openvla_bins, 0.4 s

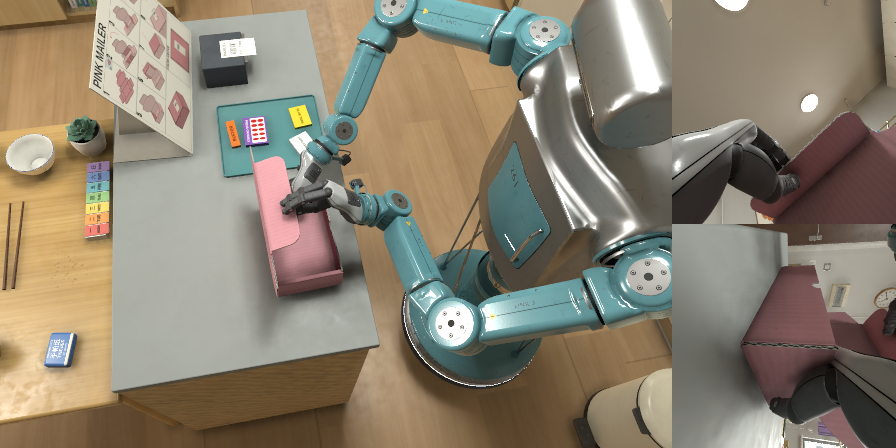R -140 -56 1216, -78 35 52, -6 78 -62, 15, tips 15 39 124, 21 71 125, 4 67 125. L -88 -31 981, -96 27 -2, 10 42 90, 5, tips 17 -36 124, 21 -56 126, 4 -57 125. Base. Camera 1907, 4 -45 -89

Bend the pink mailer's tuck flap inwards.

128 128 128 128 128 128 35 128 128 128 128 128 128 128 128 128 157 113 112 135 146 119 81 127 135 129 128 119 128 128 120 128 128 128 128
